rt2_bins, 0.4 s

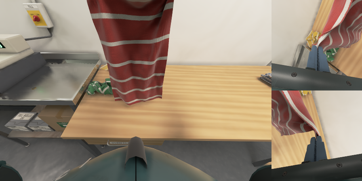R 444 -121 1322, 72 7 -69, 69 -8 72, 2. L 447 113 1311, 70 -14 -70, -71 -14 -69, 2. Base. Head 0 43. Camera 112 0 1278, 73 0 -68, 0 -100 0

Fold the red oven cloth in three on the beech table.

0 128 128 128 128 128 128 255 128 128 128 128 128 128 255 128 128 128 128 128
